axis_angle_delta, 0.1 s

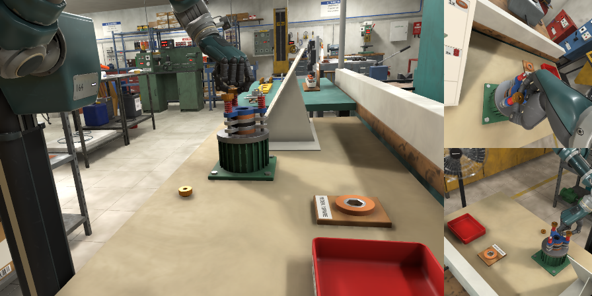R 470 -14 171, 0 1 -100, 78 -62 -1, 11, tips 17 28 106, 17 65 108, 7 44 67, -10 40 59, -21 40 54. Base. Camera 484 -772 264, -6 96 -28, 100 5 -7

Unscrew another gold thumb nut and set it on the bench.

position: 0.2 -0.1 -0.1; rotation: 0.00 0.00 1.00 28.4; gripper: 0.0; thumb: 0.1 1.2 -0.5; index: 0.3 -1.3 -0.6; middle: 0.0 0.0 -0.3; ring: 0.0 0.1 -0.2; little: 0.0 0.1 -0.2
base: 0.0 0.0 0.0
